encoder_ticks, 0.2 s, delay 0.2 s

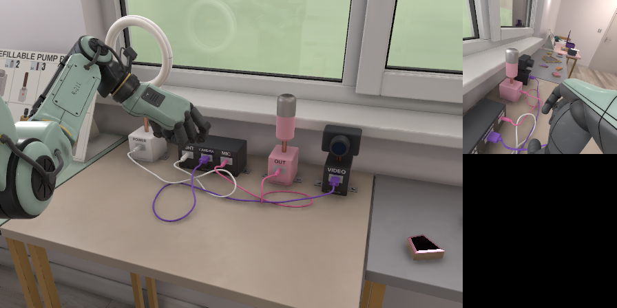R joints -77 18 90 -46 -99 108, 363 503 146, 28 32 -91, 82 -57 5, 34, tips 21 20 134, 21 93 135, 8 53 89, -13 48 79. Torso joints 708. Base. Camera 313 -322 514, 17 88 -44, 98 -19 -1
1168,2254,3078,1519,920,3282,34,21,20,134,21,93,135,8,53,89,-13,48,79,708,0,0,2048

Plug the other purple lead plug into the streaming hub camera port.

1143,2198,3236,1494,830,3219,34,20,19,134,21,93,135,8,53,89,-13,48,79,708,0,0,2048
